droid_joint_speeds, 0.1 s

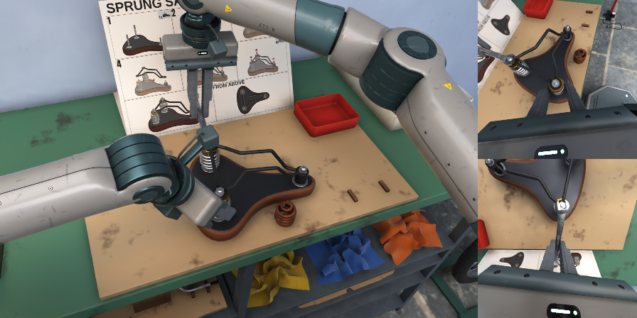R joints 101 5 -89 57 -82 97 -120, 729 -3 119, 0 0 -100, 14 99 0, 12. L joints 93 42 -85 130 81 -62 26, 518 31 78, 24 -52 -82, -91 -41 0, 37. Torso joints 591. Base. Camera 109 207 676, 61 -31 -73, -38 -92 8

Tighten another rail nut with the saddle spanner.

[0.01, 0.18, -0.02, 0.30, 0.02, -0.03, 0.83, 1.00, 0.00, 0.00, 0.00, 0.00, 0.00, 0.00, 0.00, 0.78, 0.000, 0.000, 0.000, 0.00]
